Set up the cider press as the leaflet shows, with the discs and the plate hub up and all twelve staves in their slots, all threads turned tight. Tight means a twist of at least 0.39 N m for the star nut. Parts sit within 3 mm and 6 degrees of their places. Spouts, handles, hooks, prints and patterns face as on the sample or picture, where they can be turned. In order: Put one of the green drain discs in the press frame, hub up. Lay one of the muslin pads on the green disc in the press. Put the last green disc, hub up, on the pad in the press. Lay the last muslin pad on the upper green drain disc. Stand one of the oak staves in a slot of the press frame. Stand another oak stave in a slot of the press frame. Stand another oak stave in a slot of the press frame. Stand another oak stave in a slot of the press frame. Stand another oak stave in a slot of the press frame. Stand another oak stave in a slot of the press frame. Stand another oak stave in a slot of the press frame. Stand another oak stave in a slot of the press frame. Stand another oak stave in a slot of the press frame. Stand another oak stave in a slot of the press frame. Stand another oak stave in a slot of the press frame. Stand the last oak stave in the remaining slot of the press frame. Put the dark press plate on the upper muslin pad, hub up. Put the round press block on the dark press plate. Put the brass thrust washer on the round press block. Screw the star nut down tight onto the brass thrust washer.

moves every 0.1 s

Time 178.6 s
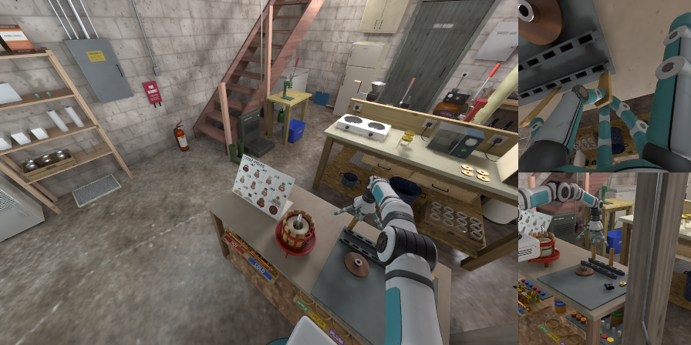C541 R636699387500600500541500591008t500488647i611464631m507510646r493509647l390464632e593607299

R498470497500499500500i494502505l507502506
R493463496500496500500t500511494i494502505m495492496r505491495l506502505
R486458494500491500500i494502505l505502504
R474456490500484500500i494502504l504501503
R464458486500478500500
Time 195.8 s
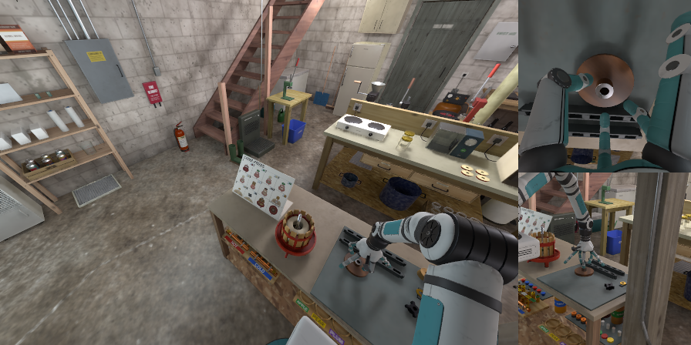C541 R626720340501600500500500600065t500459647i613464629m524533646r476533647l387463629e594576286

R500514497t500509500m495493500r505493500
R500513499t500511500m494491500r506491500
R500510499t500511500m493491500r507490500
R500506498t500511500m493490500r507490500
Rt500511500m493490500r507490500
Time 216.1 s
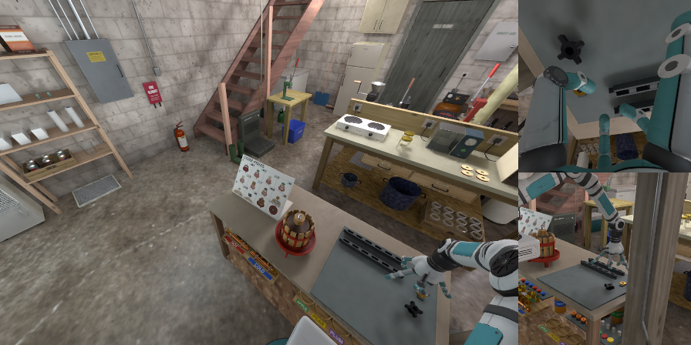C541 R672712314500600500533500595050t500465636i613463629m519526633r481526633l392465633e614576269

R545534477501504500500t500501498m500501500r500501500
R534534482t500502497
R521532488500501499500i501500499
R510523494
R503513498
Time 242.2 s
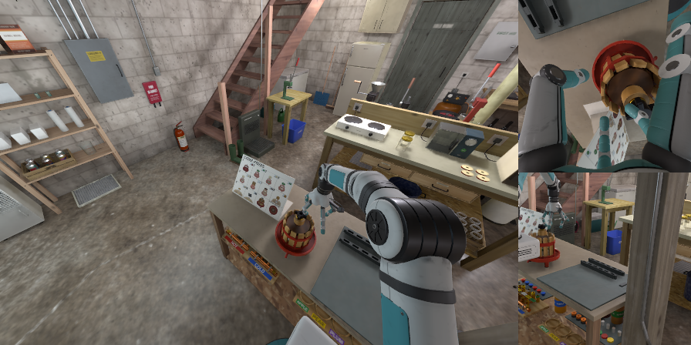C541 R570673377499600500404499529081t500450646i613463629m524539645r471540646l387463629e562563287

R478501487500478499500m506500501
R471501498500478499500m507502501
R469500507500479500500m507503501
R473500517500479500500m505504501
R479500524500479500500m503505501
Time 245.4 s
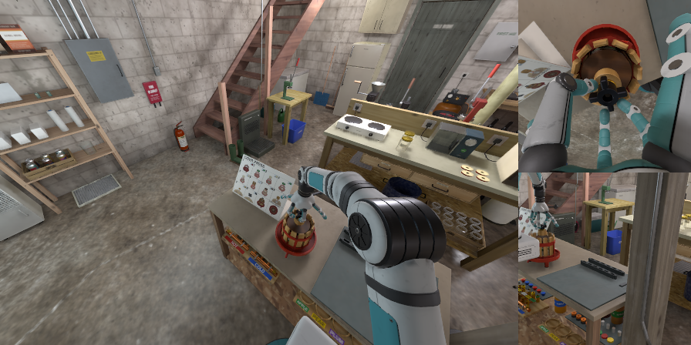C541 R550674375500600500444500417044t500470646i611464630m517524647r482525647l387463629e553561286

Rt500502500i501499499m499498500r501498500
Rt500511496i499500502m493491496r506491496l503501503
Rt500502499i499500501m498498499r502498499l500500499
Rt500507497i496501503m496494497r504494497l502501502
Rt500496502i501500499m503504502r498503502l499500499
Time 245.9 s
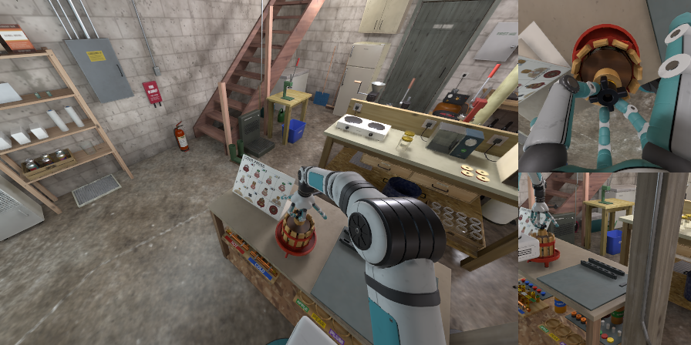C541 R550674375500600500444500417032t500476645i610464631m514519645r485519645l390464632e553561286

Rt500496502m503504502r498504502l496499496
Rt500495503m504505502r497505503l496499496
Rt500498501i501500499m502502501r499502501
Rm500501500l497499497
R500499500500509500500t500501499m499499499
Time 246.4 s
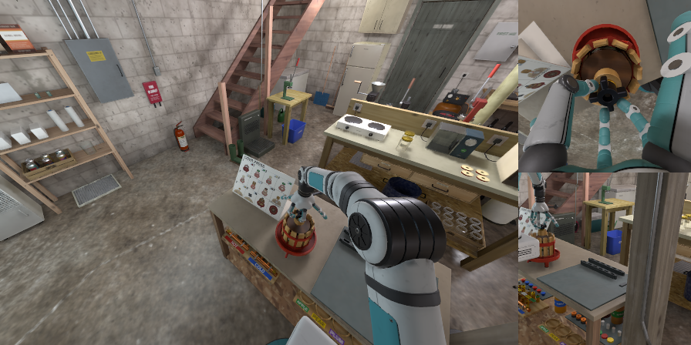C541 R550674375500600500443500418042t500471647i613463629m517524647r483523647l389464631e553561286

R500499501500524500500
R500500502500534500500m500499500
R500499503500538500500
R501499503500539500500m499500500
R502499502500539500500
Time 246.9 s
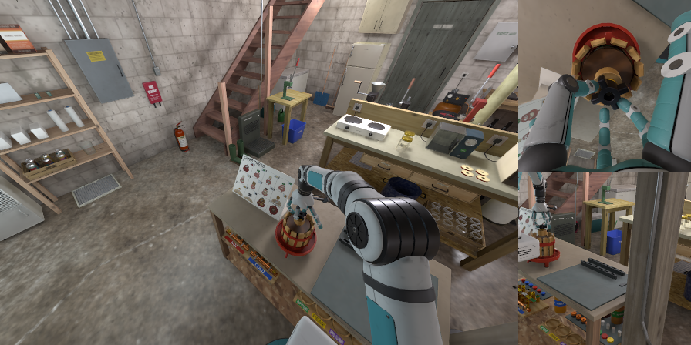C541 R551674377500600500405500469041t500472646i613463629m518522647r483523647l389464631e553563287

R503499501501538500500
R504499500501538500500m497500500
R504499500500539500500
R504499500500539500500m497501500
R505499499500538500500
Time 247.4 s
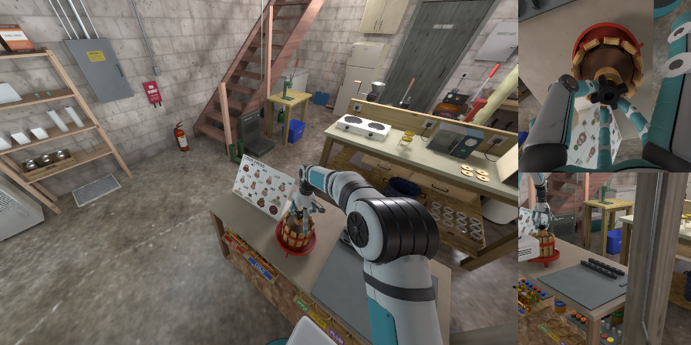C541 R552674378500600500406500533041t500472646i613463629m517522647r483523647l389464631e554563288

R505499498500538500500m497501499
R504499497500539500500
R504499497500539500500
R504498497500535500500
R503498496500530500500
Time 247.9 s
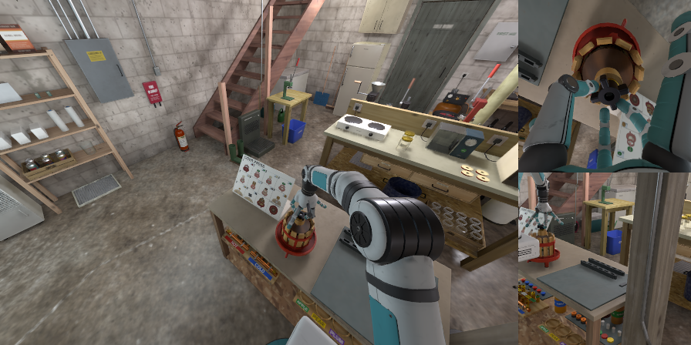C541 R555674377500600500455500589041t500472646i613463629m516523646r483523647l389464631e555563287

R502499496500526500500
R502499496500525500500
R502499496500525500500m498499500
R501499496500525500500
R501499496500525500500m499499500
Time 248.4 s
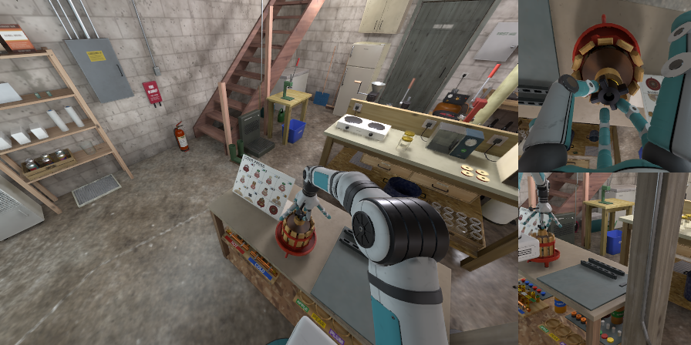C541 R555675376500600500501500600041t500472646i613463629m516523647r483523647l388464631e556562287

R501499496500524500500
R501499495500524500500
R501499495500525500500m498499499
R501499495500525500500
R501499495500525500500
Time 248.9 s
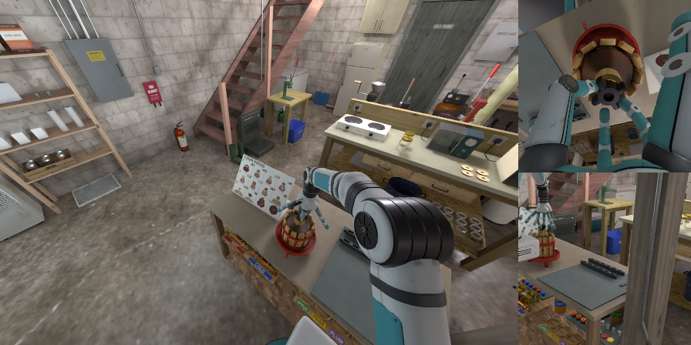C541 R556675375499600500541500591042t500472646i613463629m519523647r483523647l388464631e556561286

R500499495500525499500m495498499
R500499496500525499500m494498498
R499499496500525500500m492498498
R499500496500525500500m491498498
R499500496500525500500m490498498
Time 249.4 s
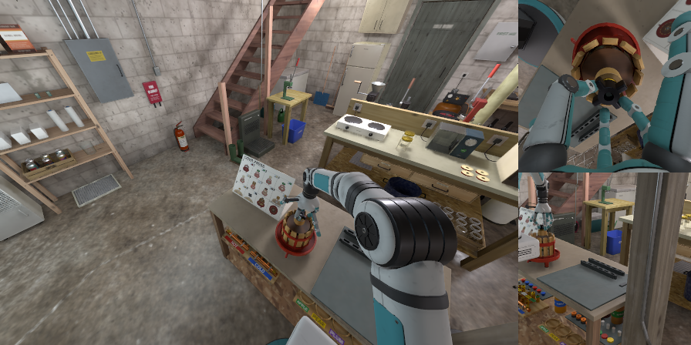C541 R555675373500600500581500559043t500472646i613463629m522523647r483523647l388464630e555560285

R499499496500525500500
R499499496500520500500m488498497
R499500497500511500500t500500501m487498497
R500499499500495500500m486497497
Rm485497496
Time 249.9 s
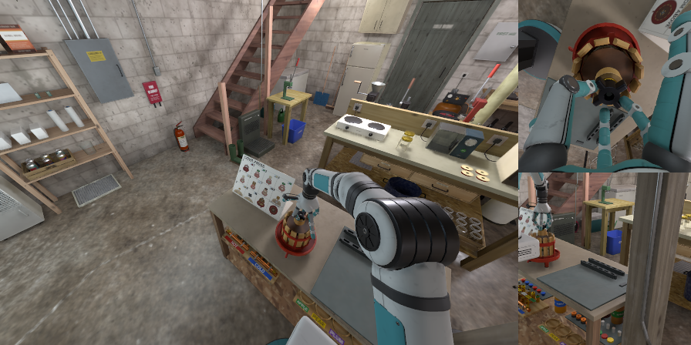C541 R555674373500600500588500547042t500472647i613463629m521523648r483523647l388464630e555560284

Rm484497495
Rm484498495
Rm484498495
R501499497500505500500m483498495
R500499496500514500500m483497495
R500499496500518500500m481497495
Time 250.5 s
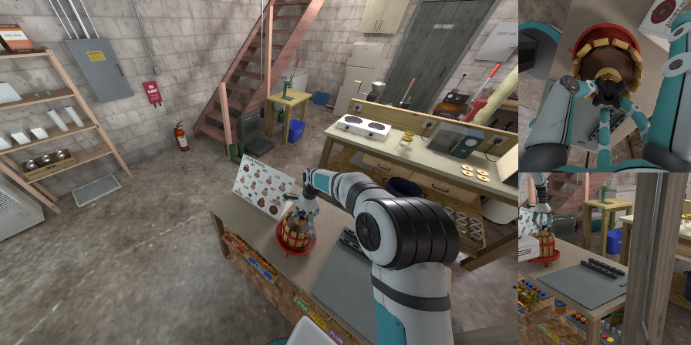C541 R555674373500600500590500543042t500472647i613463629m521523647r483523647l388464630e555560284

Rt500499500m480497494
hold
Rt500499499m478497493
hold
R500499498500496500500t500496500m479499493r499502500
R500499500500481500500t500492500m481503493r497504500
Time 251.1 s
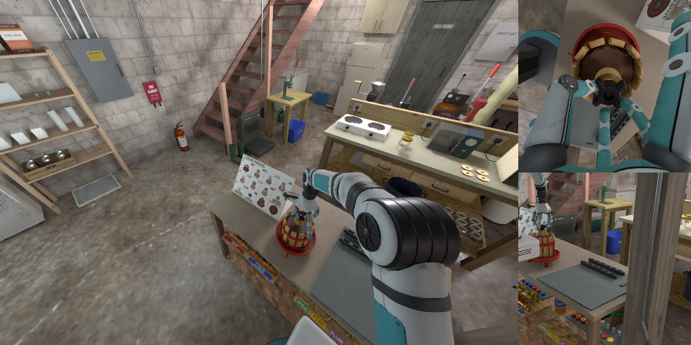C541 R555675373500600501593500536043t500472646i613463629m520523647r483523647l388464630e555559284

R500494501499476500500t500487500m483507494r495507500
R500485499499486500500t500484500m490510495r493509500
R501473498t500488500m496513497r493510500
R501461498t500491500m502515498r493510499
R500455499t500492501m518510504r493510500
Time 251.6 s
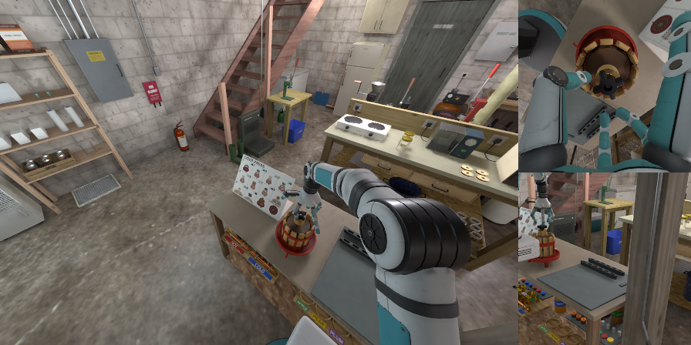C541 R554665373500600500583501556069t500453646i613463629m508538642r475535647l388464630e555557282

R500456499t500493501m521506505r494508500
R500462499t500496500m518502504
R500472499
R500483499m504500500
R500492499
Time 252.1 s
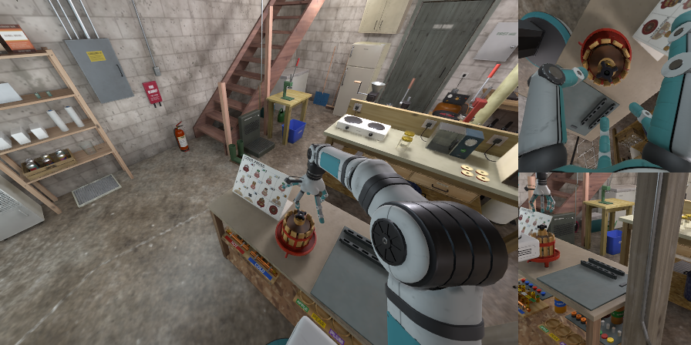C541 R554648374500600500583500556089t500447647i613463629m530543647r469543647l388464630e555552277

hold
hold
hold
hold
hold
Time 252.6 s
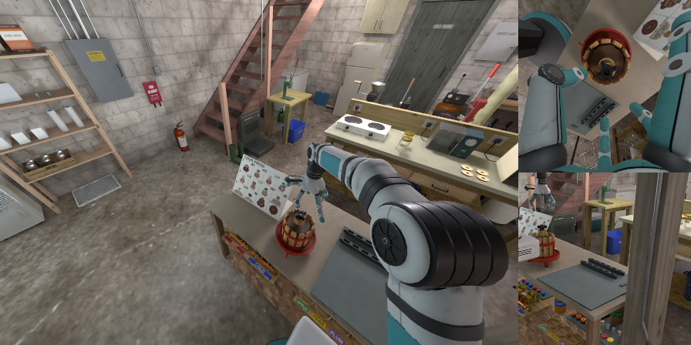C541 R554647374500600499583501556089t500447646i613463629m531543646r469543647l388464630e555552277

hold
hold
hold
hold
hold
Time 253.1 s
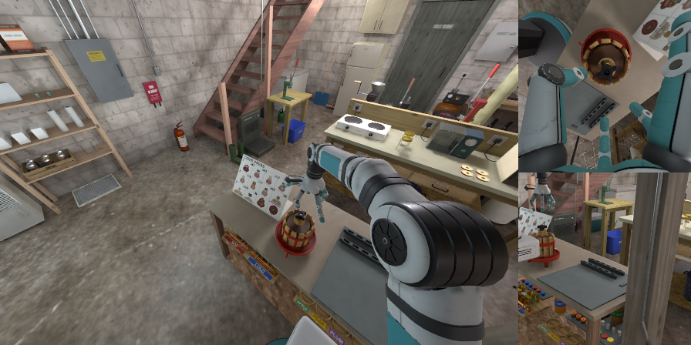C541 R554647374500600499583501556089t500447646i613463629m531543646r469543647l388464630e555552277

done
